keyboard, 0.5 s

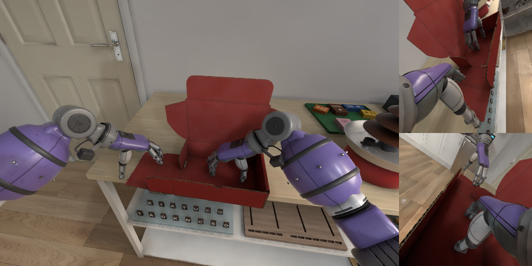R 84 421 353, -1 100 1, -95 -1 30, 73, tips 15 3 125, 21 90 125, 4 91 125, -13 91 122. L -175 399 364, 0 100 0, -85 0 -53, 96, tips 15 12 123, 21 -105 125, 4 -106 126, -13 -107 121. Base. Camera 1198, 0 59 80, 100 0 0

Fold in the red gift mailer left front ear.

R> x1 thumb 0 0 -1 middle 0 -1 0 L> a41 f3 s44 e6
